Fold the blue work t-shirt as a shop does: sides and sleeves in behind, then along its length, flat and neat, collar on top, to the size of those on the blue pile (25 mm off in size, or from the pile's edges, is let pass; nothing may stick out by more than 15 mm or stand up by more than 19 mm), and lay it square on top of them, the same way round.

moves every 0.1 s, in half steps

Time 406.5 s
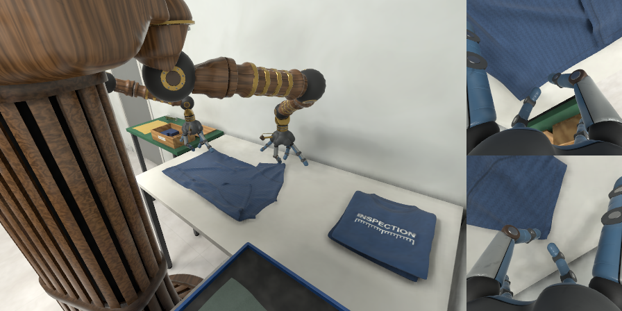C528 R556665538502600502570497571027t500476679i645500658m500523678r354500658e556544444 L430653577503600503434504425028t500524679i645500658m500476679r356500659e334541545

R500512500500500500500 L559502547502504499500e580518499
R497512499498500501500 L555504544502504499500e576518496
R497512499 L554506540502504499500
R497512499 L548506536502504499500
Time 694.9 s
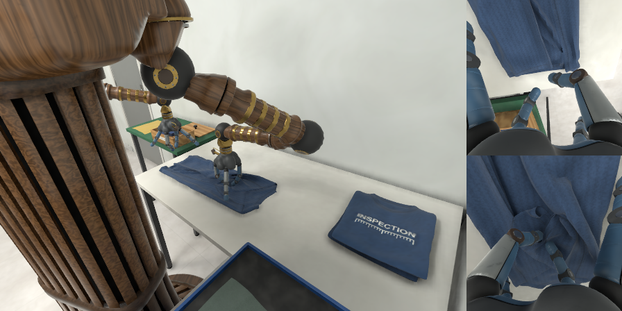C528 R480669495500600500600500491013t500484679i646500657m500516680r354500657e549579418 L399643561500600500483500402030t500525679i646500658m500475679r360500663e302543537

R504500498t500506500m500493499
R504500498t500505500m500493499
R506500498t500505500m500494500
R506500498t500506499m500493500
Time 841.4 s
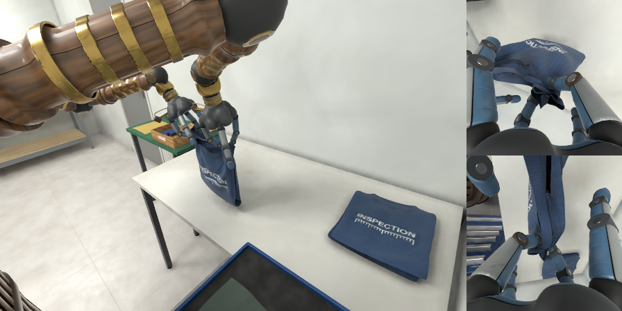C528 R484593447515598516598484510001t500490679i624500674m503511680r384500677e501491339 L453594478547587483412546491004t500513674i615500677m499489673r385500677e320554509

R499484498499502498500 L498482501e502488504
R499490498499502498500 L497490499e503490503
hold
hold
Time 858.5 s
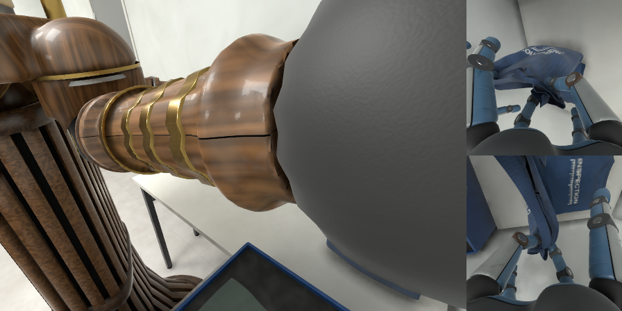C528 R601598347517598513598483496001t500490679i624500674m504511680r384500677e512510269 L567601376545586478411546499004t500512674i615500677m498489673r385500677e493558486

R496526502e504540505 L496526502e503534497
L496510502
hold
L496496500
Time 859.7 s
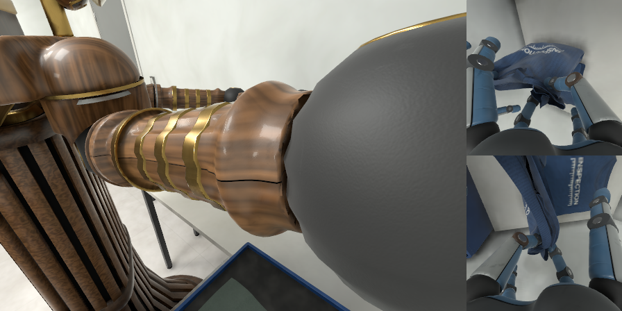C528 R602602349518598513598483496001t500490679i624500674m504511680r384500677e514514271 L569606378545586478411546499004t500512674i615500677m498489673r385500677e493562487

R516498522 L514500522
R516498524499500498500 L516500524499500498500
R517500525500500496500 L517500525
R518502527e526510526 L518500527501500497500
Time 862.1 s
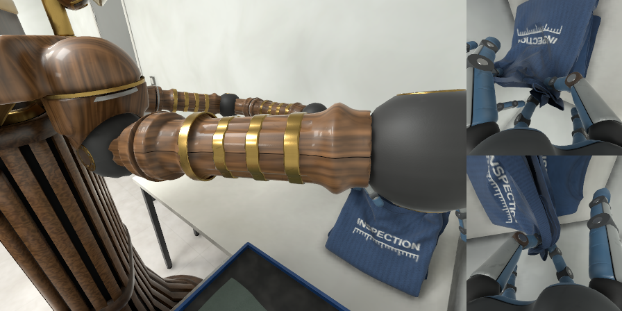C528 R629618380529595514596471498001t500490679i624500674m504511680r384500677e536528298 L595620408555580478418557500004t500512674i615500677m498489674r385500677e486571501

R500504506499500498500 L499504507
hold
hold
hold
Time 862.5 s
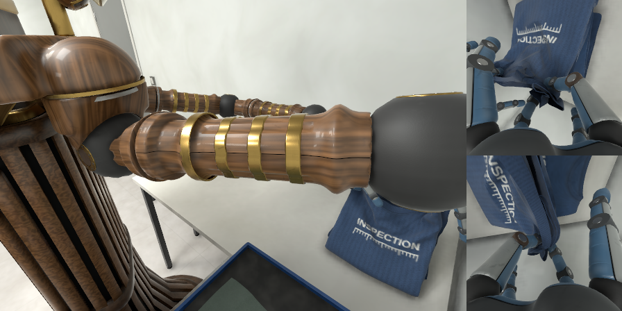C528 R630619380529595513596471498001t500490679i624500674m504511680r384500677e537528298 L596621409556580478418557500004t500512674i615500677m498489674r385500677e486571502

hold
hold
L496496502
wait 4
R500500504 L498500505
R504504509 L502504510
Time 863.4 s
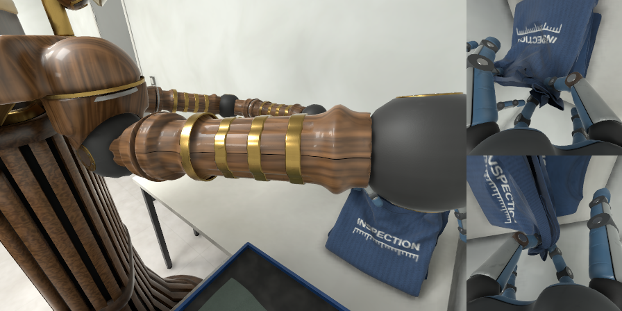C528 R630619381529595513596471498001t500490679i624500674m504511680r384500677e537528299 L596621409556580478418557500004t500512674i615500677m498489674r385500677e486571502

R507508512 L505508513501500497500
R508510514501500497500e511510521 L508510514
R509512516 L509512516
R509514516498500496500 L510512518499500498500
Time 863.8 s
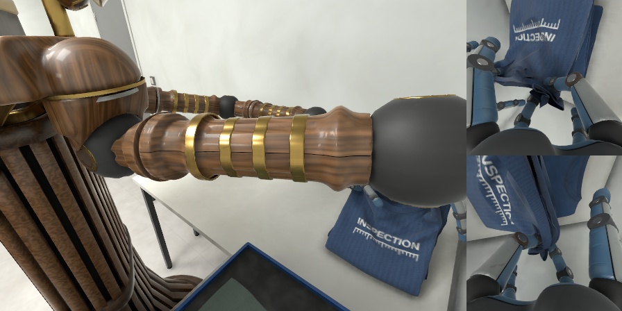C528 R633622383530594514595470498001t500490679i624500674m504511680r384500677e539530302 L598624412556580478418558500004t500512674i615500677m498489674r385500677e485573502

R511516517 L510512518500500496500
R513516521501500497500 L510514520
R513518521501500497500 L510518520501500497500e499504498
R513518521500500496500 L513518521
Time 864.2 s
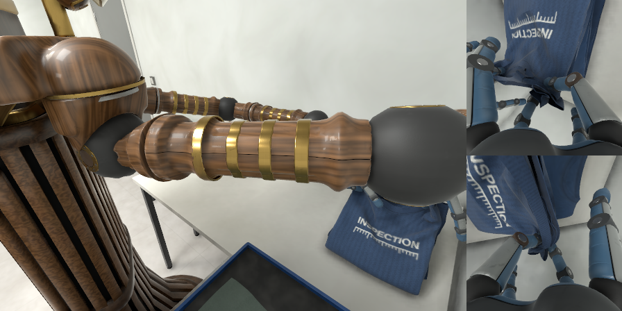C528 R636626387531594514595469498001t500490679i624500674m504511680r384500677e541534306 L601627415558579478419559500004t500512674i615500677m498489674r385500677e484575503

R514518522 L513518521500500496500
R514522522500500496500 L513518521
R514522522 L513520521
R514522522 L513520521501502497500
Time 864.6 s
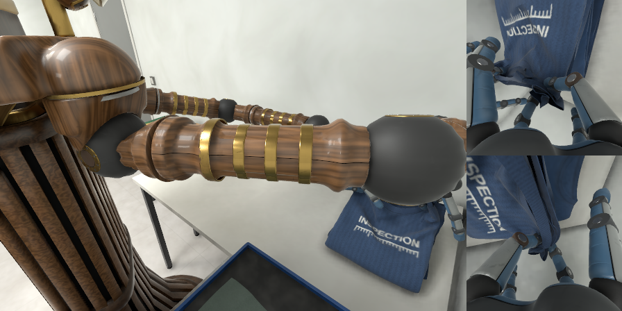C528 R640631392533593514594467498001t500490679i624500674m504511680r384500677e543538312 L605633420559578479420560500004t500512674i615500677m498489674r385500677e484577503

R516522522498502496500e513520540 L513520521
R514522522 L514520522
R516520522500500496500 L513520521
R515522520 L510520520501500497500
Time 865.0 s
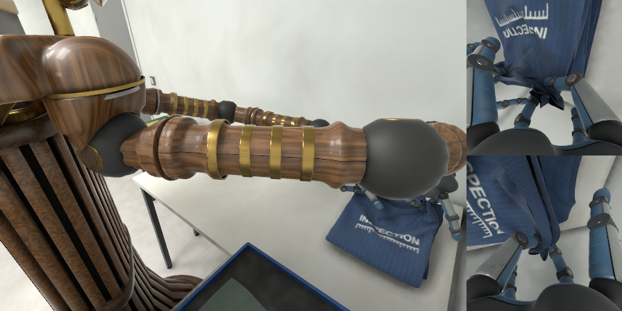C528 R644637397534593513594466498001t500490679i624500674m504511680r384500677e546542318 L609638424559578478421561502004t500512674i615500677m498489674r385500677e483579502

R513522521500500496500 L510520520
R511520521 L512520519501500497500
R512520519 L511518517e504502490
R511520517501500497500 L510516518
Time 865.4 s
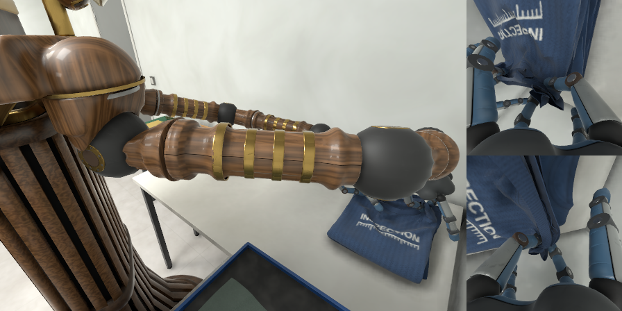C528 R647642400536593513593464498001t500490679i624500674m504511680r384500677e547547324 L612642428560577479421562502004t500512674i615500677m498489674r385500677e483580501

R510518518 L507516517
R509514516 L506516515501500497500
R506514515498500496500e507516538 L507514512
R507512512 L505512513
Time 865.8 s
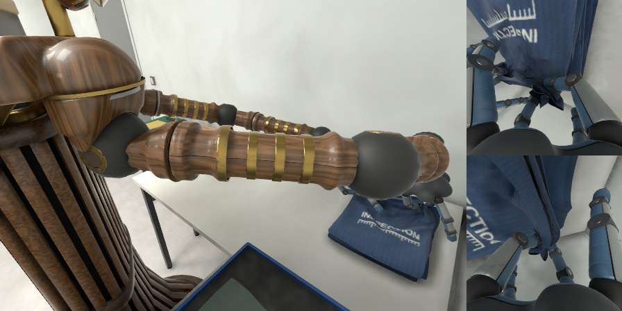C528 R650647404536592513593464498001t500490679i624500674m504511680r384500677e548550329 L615647431561577479422563503004t500512674i615500677m498489674r385500677e483582501

R506510510 L504510509
R503508507 L503508507
R502502504 L500504504
R499498503
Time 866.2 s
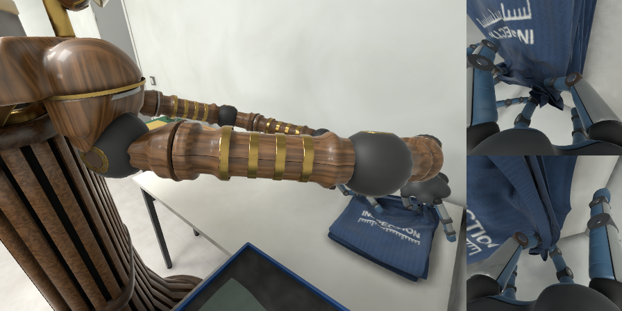C528 R652649406537592513593463498001t500490679i624500674m504511680r384500677e548552332 L616649433561577479422563502004t500512674i615500677m498489674r385500677e483582500

hold
hold
hold
R499500503 L497502503
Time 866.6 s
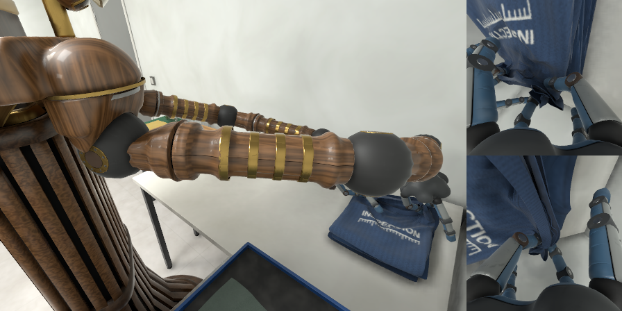C528 R652649406537592513593463498001t500490679i624500674m504511680r384500677e548552333 L616649433561577479422563502004t500512674i615500677m498489674r385500677e483583500

R500504506501500497500 L500504504
R501508508 L502506506
R504508509 L504508509501500497500
R505510511 L503510512
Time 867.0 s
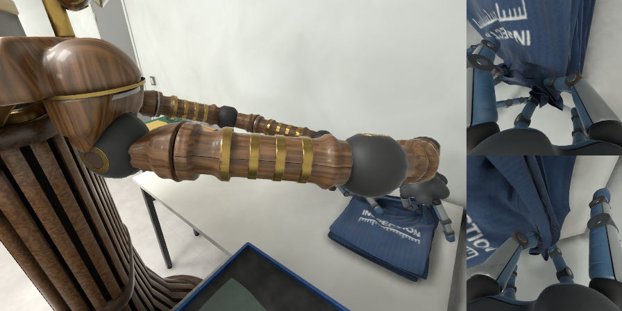C528 R653651407538592514593462498001t500490679i624500674m504511680r384500677e548554335 L617651434561576479422563503004t500512674i615500677m498489674r385500677e483583499

R505510511 L503510512
R506510510 L504510509
R506510510 L504510509501500497500
R505512511501502497500 L504508509
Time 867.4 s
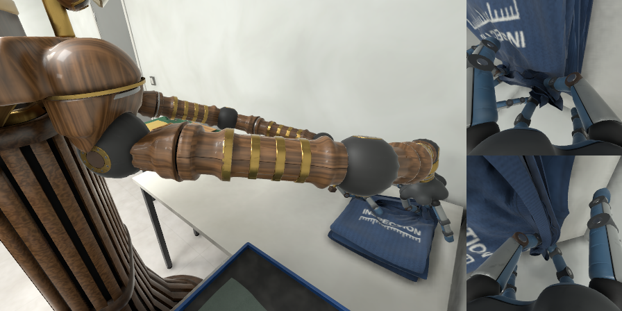C528 R655654410538592514593462498001t500490679i624500674m504511680r384500677e548557339 L619654436562576480423564503004t500512674i615500677m498489674r385500677e483584498

R505510511 L502508510
R504508509498500496500 L501508508502500499500
R501506508 L500506506e507494486
hold
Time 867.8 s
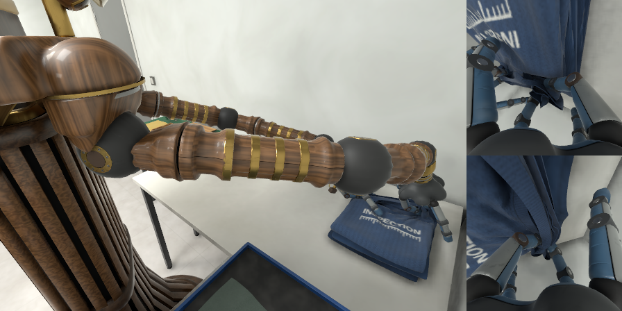C528 R657656411539591513592461498001t500491679i624500674m504511680r384500677e548559342 L620656438562576480423564504004t500512674i615500677m497488674r385500677e483584497

hold
L496498502
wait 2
R502498499t500523485m496465474 L496494502497500499500t500487492
R506498498t500513490m496476482r492500496 L494488502t500494496i508500496m503512492r492500496
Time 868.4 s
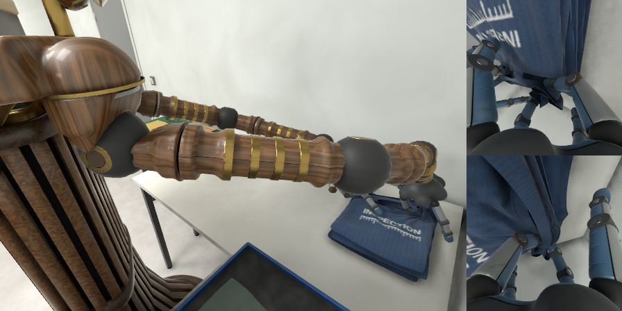C528 R657656411539591513592461498001t500490679i624500674m504511680r384500677e548559343 L620656438562575479423564503004t500512674i616500677m498488674r385500677e483584497

R506498500502500499500t500494498i512500492m496500494r480500489 L498488505497502497500t500507501i520500489m502496500r480500489
R507496501t500479502i518500487m496517499r480500488 L502492506495502498500t500517504i520500489m502484504r479500488
R509496505501500497500t500482501i518500487m496519500r484500489 L504494509t500518505i520500486m503482505r484500490
R508496510500500496500t500481501i511500491m496520501r485500489 L505494511495502498500t500515505i515500489m502482505r485500489
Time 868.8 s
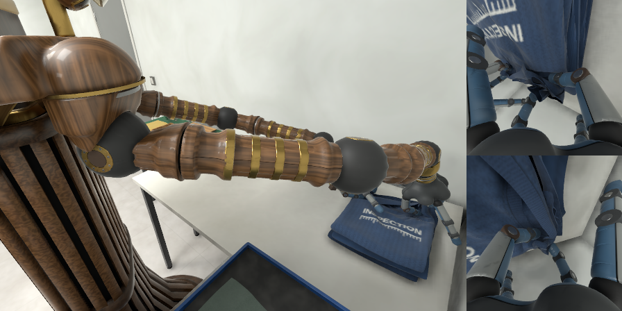C528 R659656412539591514592461497027t500476679i636500666m501522678r365500666e548560345 L621654439563574477424565502029t500526677i636500666m499477677r365500666e483584498

R509494511502502495500t500488500m499510501r490500492 L508492514495502498500t500510503m501492502
R510492513502502495500t500490501i505500496m500502501r493500495 L509494516495502498500m500498501
R512492512501500493500t500496501i507500493m501499500 L510494518m500502500
R512494514501500493500t500509497i506500495m500488495r503500503 L510496520496500500500t500500499m500502499
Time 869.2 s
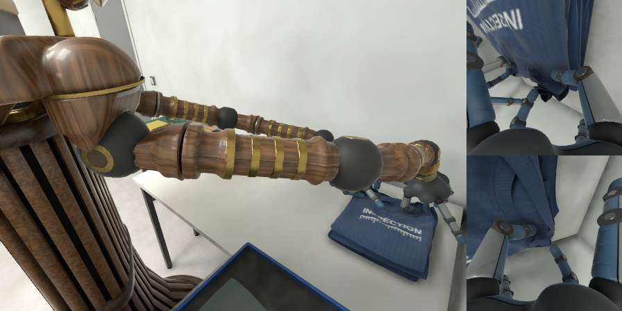C528 R663655414543589515590457497046t500465678i641500662m500531679r354500658e548561348 L624653442563573473424566501045t500534680i646500658m500469679r354500658e483584498

R513494516503500492500t500520492i500500499m500477488r506500505 L512494519495500498500t500494498i498500502m500506497r502500501
R513494516503500492500t500524489i495500504m500472483r508500507e498510536 L512496519497502497500t500490497i493500506m500509496r506500505
R512492514503502492500t500515493i492500506m500481489r508500506e498508536 L510496518t500490496m500511495r508500506
R512490514t500487507i508500493m500515509r495500495 L507494517t500493497i492500506m500509496r508500506
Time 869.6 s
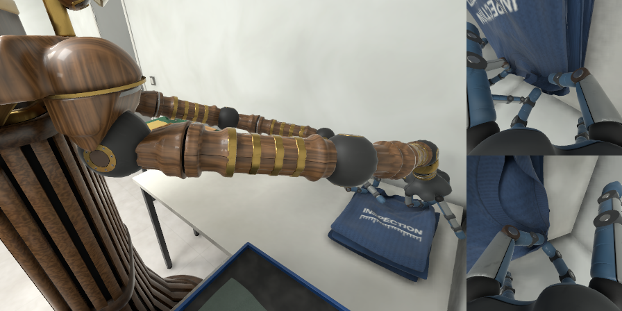C528 R667655418547587516588453495002t500486670i633500668m500508666r363500665e548562352 L628653446563572471425566500026t500524676i640500663m500479675r361500663e483584497

R510492513501500493500t500490507i509500492m500512510r496500496 L505494517t500497499i492500506m500503499r508500506
R505494513503500492500t500497503i506500495m500504505r503500502 L505496517t500507504i507500494m500490505r492500494
R504496514503500492500t500496503i509500492m500510505r495500496 L504498516t500507504
R504496514t500494503i510500492m500511504 L504498516
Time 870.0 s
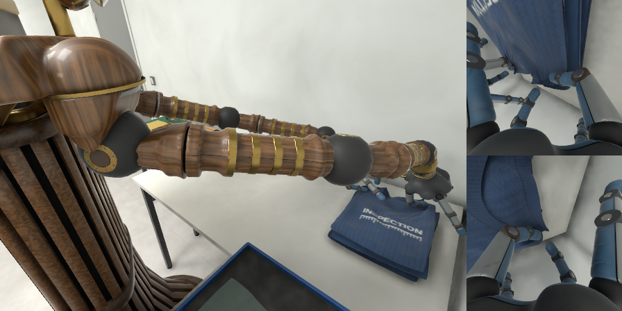C528 R670654421551584518586449494024t500476678i638500664m500521676r358500661e548563355 L630653450563572471425566500036t500528679i644500660m500472678r356500659e484584495

R503496512502500495500 L504496516
R502496510502502495500t500496500i505500496 L504496516t500501500
R501494508500502496500 L503496512t500501500
R501494508500500496500 L499496509
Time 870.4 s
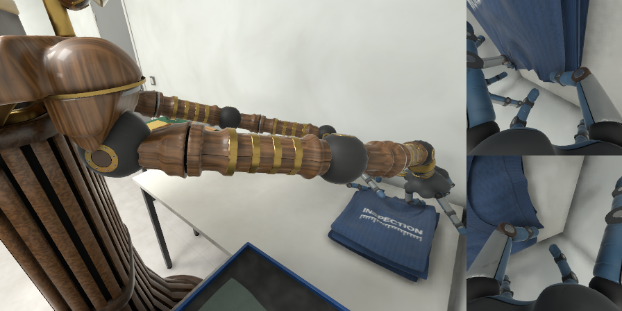C528 R672654423553583518584447493039t500470679i646500657m500530679r354500657e547564359 L632653453563572471425566500039t500530679i646500658m500471679r354500658e485583493

L498496505
hold
hold
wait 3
R492494501 L494496500
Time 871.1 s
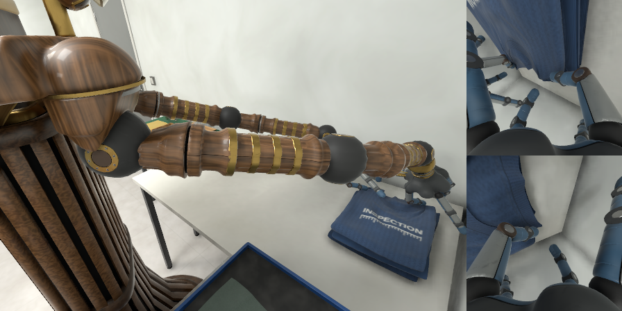C528 R673654423554582518584446493040t500470679i646500658m500530679r354500657e547564359 L632653453564572471425566500039t500530679i646500658m500471679r354500658e485583493

R489494500 L492496501
hold
R493494499 L494496500
hold
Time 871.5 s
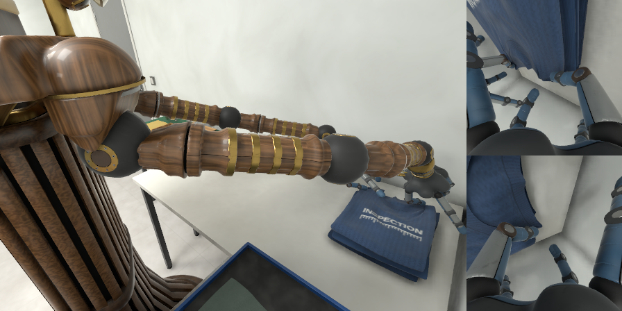C528 R672654423554582518584446493040t500470679i646500658m500530679r354500657e547564358 L632653453564572471425566500040t500530679i646500658m500471679r354500658e485583494

hold
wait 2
R494488500 L494488500
R494482500 L494480500
R491476499 L494476500
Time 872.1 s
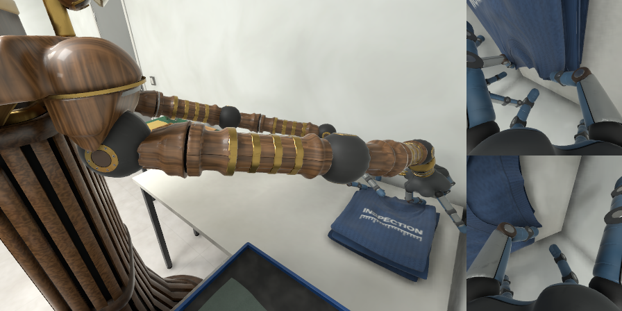C528 R672652423554582518584446493040t500470679i646500658m500530679r354500657e548563357 L632651453564572471425566500040t500530679i646500658m500471679r354500658e485582495

R491476499 L492476501e506484500
R492472497499500503500 L492472501
R491468499 L491470504
R488466498499500503500 L490470502
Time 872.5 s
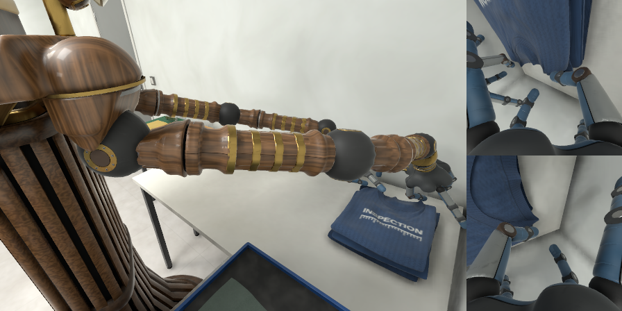C528 R671647423553583518585447493040t500470679i646500658m500530679r354500657e548559355 L631646454564572471425566500040t500530679i646500658m500471679r354500658e485579498

R488464498499500503500 L490468502502498499500
R487460499499500503500e504478509 L488466503
R485456495497500503500 L484466504
R480454493498500505500 L475466502501500502500
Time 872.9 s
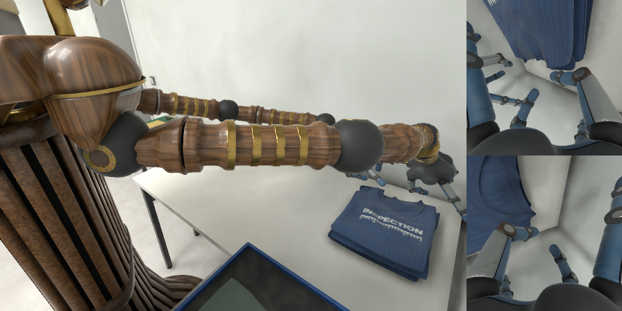C528 R670640422552584517585448494040t500470679i646500658m500530679r354500657e549553351 L630640454564572473425567499040t500530679i646500658m500471679r354500658e483577503

R475454493499500507500 L467466499
R470450491497500508500 L456464494503500501500
R467446488496500510500 L448464494e482490540
R460444487496500510500 L437466489502498504500e480488541
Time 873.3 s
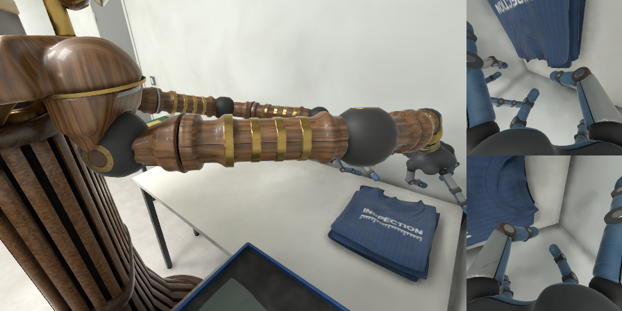C528 R664629420547587515588454495040t500470679i646500658m500530679r354500657e550545345 L621632453564573475425566500040t500530679i646500658m500470679r354500658e479575513

R454444484496500510500 L428466489e477492542
R452444483496500512500 L422468485502498506500
R450444484495500515500e495462489 L420468486502498506500
R449446482495500515500 L421470483502500506500
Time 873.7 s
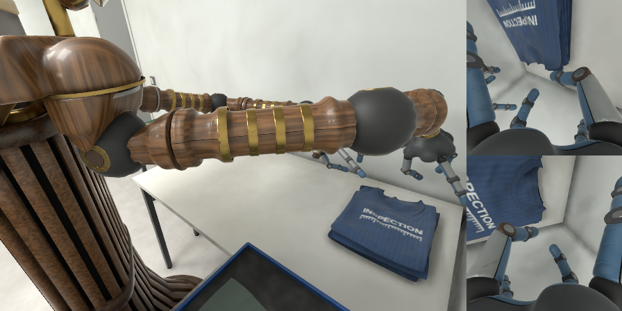C528 R655619417541590513591460495040t500470679i646500658m500530679r354500657e549535337 L607626451563575477423564500040t500530679i646500658m500470679r354500658e472574523

R449446482495500513500 L421472483502500506500e481490527
R452448483495500513500 L425474481502498506500e482486525
R452452483496500512500 L428476483502498506500e486490519
R454456484496500512500 L432480483502498506500e489492515
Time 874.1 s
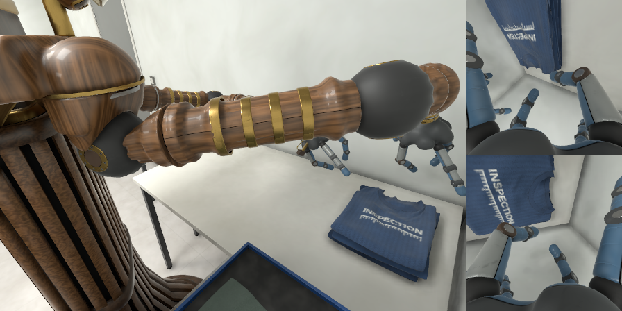C528 R643607412532594509595469497040t500470679i646500658m500530679r354500657e547525331 L588619447561577480421562500040t500530679i646500658m500470679r354500658e467572530

R456458484495500513500 L434480482502498506500
R455460486495500513500 L435480484503498507500
R456460484495500513500 L437480483503498507500
R456462484496500512500 L438482481502498506500e497488508
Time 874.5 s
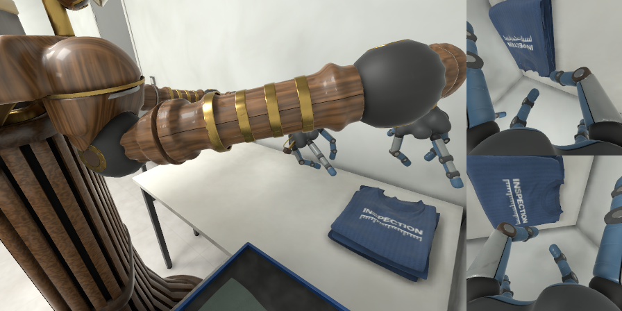C528 R634598408523597506597477498040t500470679i646500658m500530679r354500657e545519327 L574615444558579483419559499040t500530679i646500658m500470679r354500658e465571533

R458466483496500512500 L440484482502498506500e499486507
R459468485494500511500 L443484483502498506500e500488504
R462468486496500510500 L445488482502498506500
R462472488496500510500 L448490485504498505500
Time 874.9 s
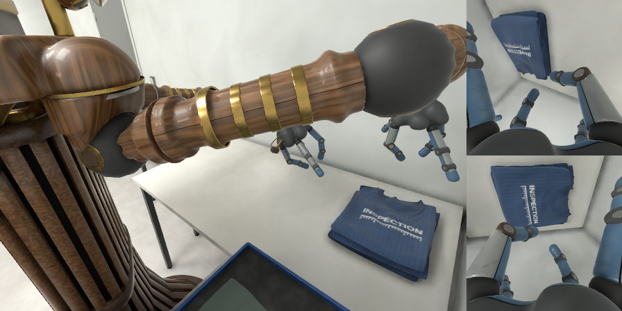C528 R625592405516599503599484499040t500470679i646500658m500530679r354500657e544515324 L562612440556581485418557499040t500530679i646500658m500470679r354500658e464568535

R466474486496502510500 L450490484504498505500
R468476490497502508500 L454490484502498506500
R470480491497500508500e498488505 L460492487502498506500e507490497
R475482491497500508500 L465494489e506488498
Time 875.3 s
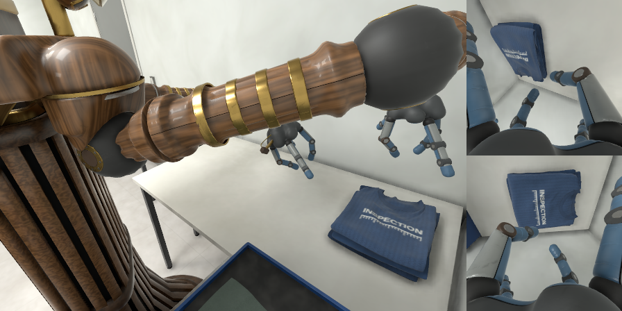C528 R618587402510600501600490498040t500470679i646500658m500530679r354500657e542511322 L552611437554583488416554499040t500530679i646500658m500470679r354500658e464567535

R479484491498500505500 L470494491502500504500
R485490495 L481496495
R493496499499500503500
R496498502
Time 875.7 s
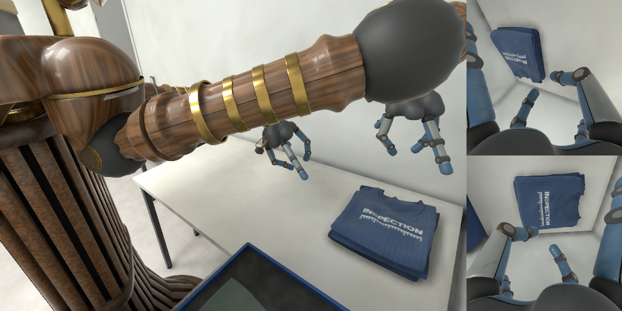C528 R615585400507600500600493498040t500470679i646500658m500530679r354500657e541510321 L549610435553584489415553499040t500530679i646500658m500470679r354500658e465566535

hold
hold
hold
R498498501
L498500501
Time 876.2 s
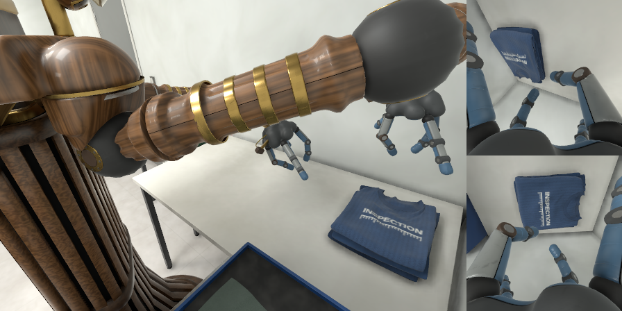C528 R615585400507600500600493498040t500470679i646500658m500530679r354500657e542510321 L549610436553584489415553499040t500530679i646500658m500470679r354500658e465566535

hold
hold
R496498502
hold
B500500505
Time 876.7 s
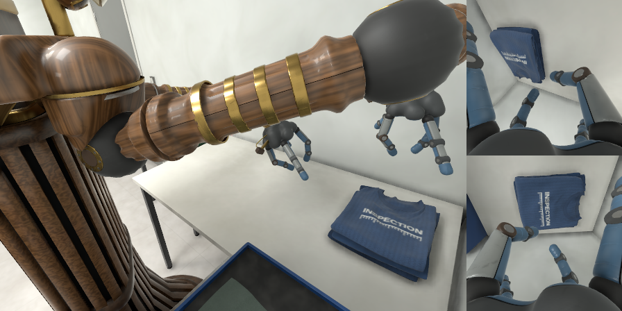C528 R616585400507600500600493498040t500470679i646500658m500530679r354500657e542510322 L549610436553584489415553499040t500530679i646500658m500470679r354500658e465566535

B500500519
B500500537
B500500549
B500500553
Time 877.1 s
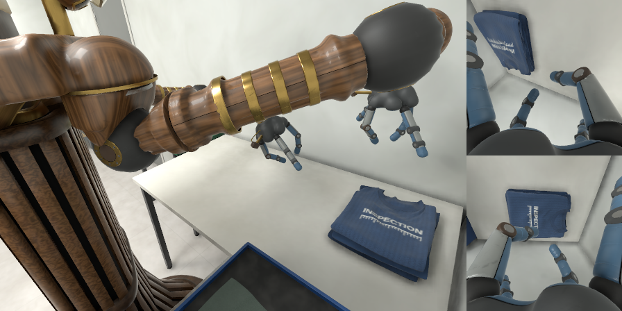C528 R613586427506600501599494510040t500470679i646500658m500530679r354500657e548510337 L543610454554584495416553489040t500530679i646500658m500470679r354500658e451566541

B500500548
B500500536
B500500517
hold
